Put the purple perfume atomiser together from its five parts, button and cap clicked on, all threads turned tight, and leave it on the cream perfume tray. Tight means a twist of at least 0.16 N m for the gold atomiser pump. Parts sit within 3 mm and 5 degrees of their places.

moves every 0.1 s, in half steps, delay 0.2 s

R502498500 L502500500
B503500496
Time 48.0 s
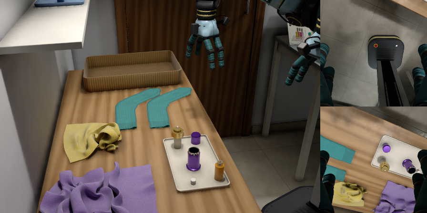C529 R534599513500600500551500414112t519434631i519566631m481566631r481434631e570542581 L589586427500600500449500586112t519566631i519434631m481434631r481566631e662545404

B511499485
B523497471
B534495457
L492502500 B542493446
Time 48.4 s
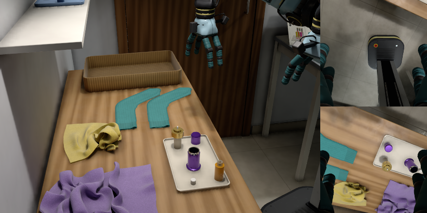C529 R531598517500600500548500412112t519434631i519566631m481566631r481434631e568542583 L583586429499600500452500588112t519566631i519434631m481434631r481566631e652545403

R494504502 B548492439
B550491436
B549491436
B546492440
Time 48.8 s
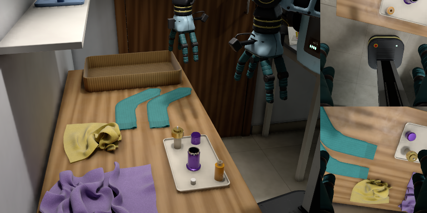C529 R515599532500600500534500406112t519434631i519566631m481566631r481434631e563542590 L553587437500600500466500594112t519566631i519434631m481434631r481566631e625545401

B540494448
B531495460
B520497474
B509499489
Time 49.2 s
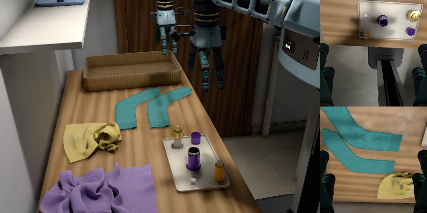C529 R501600552500600500518500402112t519434631i519566631m481566631r481434631e559542603 L524587452500600500482500598112t519566631i519434631m481434631r481566631e587545405

hold
hold
L502500498
hold
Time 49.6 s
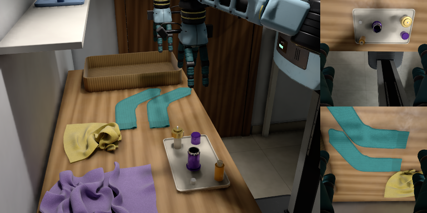C529 R500599556500600500515500401112t519434631i519566631m481566631r481434631e559542606 L520586455500600500485500599112t519566631i519434631m481434631r481566631e577545406

hold
hold
hold
hold
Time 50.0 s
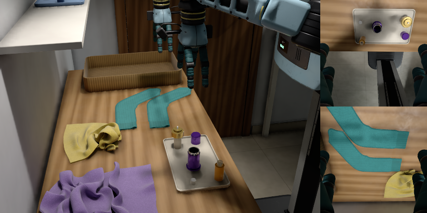C529 R499600556500600500515500401112t519434631i519566631m481566631r481434631e558542605 L519587455500600500485500599112t519566631i519434631m481434631r481566631e577545407

hold
hold
hold
hold
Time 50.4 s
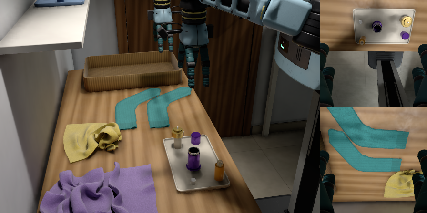C529 R500599556500600500515500401112t519434631i519566631m481566631r481434631e558542605 L519586455500600500485500599112t519566631i519434631m481434631r481566631e577545407

hold
Re504482488
Re509462478
Re513448467
Re517442461
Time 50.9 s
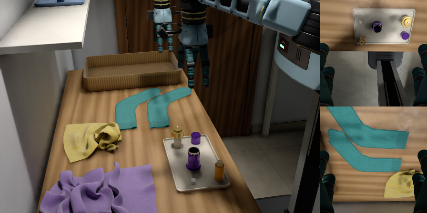C529 R500599556500600500515500401112t519434631i519566631m481566631r481434631e558541605 L519586455500600500485500599112t519566631i519434631m481434631r481566631e577545407

R504498502t500508500i500492500m500492500r500508500e517448463 Lt500492500i500508500m500508500r500492500
R506502506496502498500t500512500i500488500m500488500r500512500e511470480 L504502500500498500500t500488500i500512500m500512500r500488500
R512506512492504494500t500511500i500489500m500489500r500511500 L506508500500494500500t500489500i500512500m500512500r500488500
R521514519484506489500t500511499i500489499m500489499r500511499 L508514500500490500500t500489500i500511500m500511500r500489500
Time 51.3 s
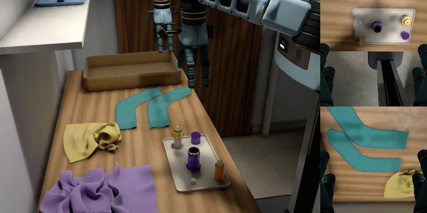C529 R500599556500600500515500401107t519439632i519562632m481562632r481438632e562531599 L519586455500600500485500599107t519561631i519438631m481438631r481562631e577545407

R529522525473508485500t500511500i500489500m500489500r500511500 L512522498500486500500t500489500i500511500m500511500r500489500
R537528529461512481500t500511500i500489500m500489500r500511500 L514528497500480500500t500489500i500511500m500511500r500489500
R541530528453516482500t500512500i500488500m500488500r500512500 L518534495500476500500t500489500i500511500m500511500r500489500
R543528524447520480500t500512500i500489500m500489500r500511500 L520538495500474500500t500489500i500511500m500511500r500489500
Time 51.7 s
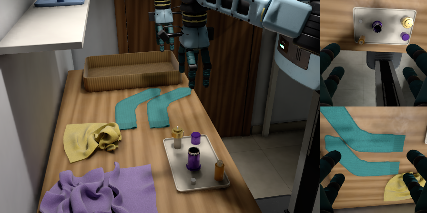C529 R503602559506599489512488401078t519454631i519548631m481548631r481452631e565535606 L520589455500600500479500598078t519547631i519452631m481452631r481548631e578546405

R541526518443524482500t500505500i500489500m500489500r500511500 L520540495500474500500t500489500i500511500m500511500r500489500
R536522509439526484500t500505500i500495500m500495500r500505500 L520540495500472500500t500488500i500511500m500511500r500489500
R530520503437528486500t500501500i500499500m500499500r500501500 L518540495500472500500t500488500i500512500m500512500r500488500
R524516497435532486500t500507499i500492499m500492499r500508499 L518540495500472500500t500494500i500511500m500511500r500489500
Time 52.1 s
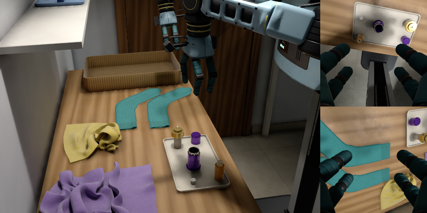C529 R510607562513590459497459409054t519465631i519535631m481535631r481465631e572547620 L523596454500600500465500594052t519533631i519465632m481465632r481536632e580548402

R518514495436534488500t500502500i500497500m500497500r500503500 L518540495500474500500t500495500i500506500m500506500r500494500
R512512492436536488500t500499500i500499500m500499500r500501500 L520540493500474500500t500497499i500503499m500503499r500497499
R508510490438538490500t500498500 L520538493500474500500t500498499i500503499m500503499r500497499
R502510488440540488500 L520538493500474500500
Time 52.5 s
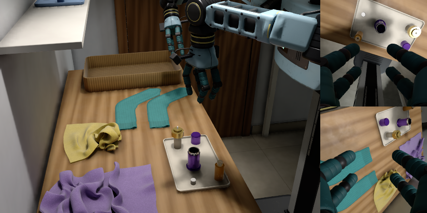C529 R513609561510571431481433428045t519470631i519531631m481531631r481469631e578558628 L525602454500600500452500588033t519524631i519475632m481475632r481525632e581550401

R497512486442542488500 L520540495500474500500
R493516484441542486500 L520540495500474500500
R491520482443544484500 L518540493500472500500e508506492
R491526480447544482500e528536503 L518540493502472500500
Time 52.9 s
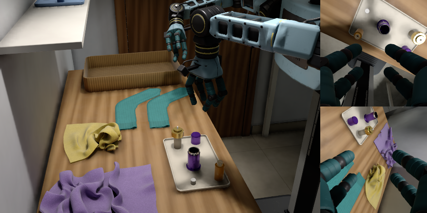C529 R513610559495542410463415462048t519468631i519532631m481532631r481468631e587573632 L528608453500600500439500579029t519522631i519477631m481477631r481523631e582552398

R491532478451542478500e518522501 L520540493500472500500
R491540476455542474500e508524498 L520540495500474500500
R493548470459540470500e510548494 L518538495500474500500
R497556462463536465500 L518538495500474500500
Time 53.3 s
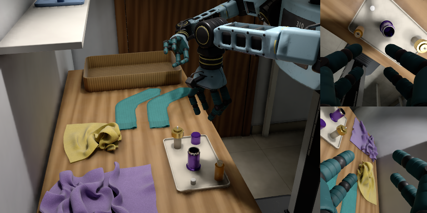C529 R510614555475514404450414500048t519468631i519532631m481532631r481468631e593581633 L531615452500600500427500569029t519522631i519477631m481478631r481523631e583553397

R504562450464532461500 L520538495500474500500
R512566438468526457500 L520540495500474500500
R521570427472520455500 L520540493500474500500
R533574417478514451500 L518540493500472500500
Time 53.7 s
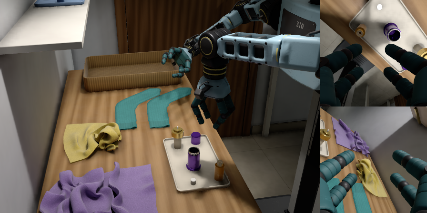C529 R509624549454498411437431534048t519468631i519532631m481532631r481468631e596595631 L534623452500600500417500555029t519522631i519477631m481478631r481523631e585556395

R544576408482508449500 L518540493500472500500
R558578398486502447500 L520540495500472500500
R572576391490496446500 L520540495500474500500
R588574385494488444500 L520538495500474500500
